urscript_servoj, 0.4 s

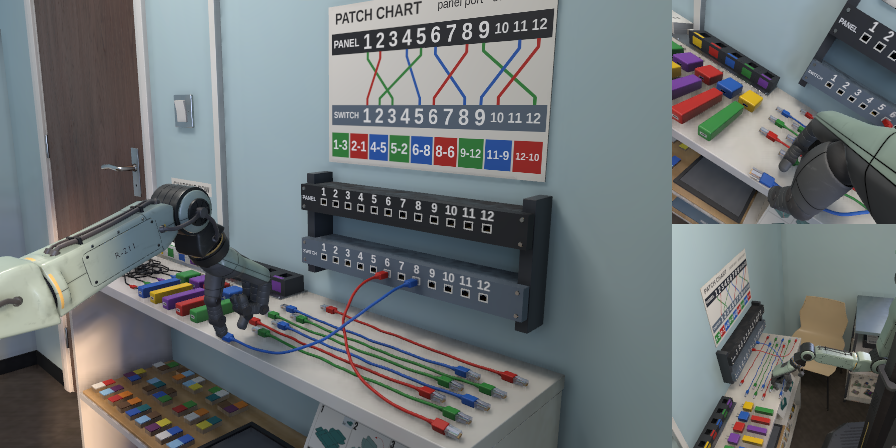R joints -84 1 104 1 -68 12, 104 512 36, -13 3 -99, 27 96 0, 12, tips 19 34 149, 20 78 150, 8 52 90, -13 48 80. Torso joints 701. Base. Camera 698 -254 411, -45 87 -20, 89 45 0
servoj([-1.4660, 0.0133, 1.8219, 0.0104, -1.1805, 0.2120])
rq_move(229)
set_thumb([0.019, 0.034, 0.149])
set_index([0.020, 0.078, 0.150])
set_middle([0.008, 0.052, 0.090])
set_ring([-0.013, 0.048, 0.080])
set_torso([0.701])
set_base([0.000, 0.000, 0.0000])

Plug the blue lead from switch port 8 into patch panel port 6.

servoj([-1.4954, 0.0110, 1.7705, -0.0146, -1.1228, 0.2482])
set_base([0.000, 0.000, 0.0004])
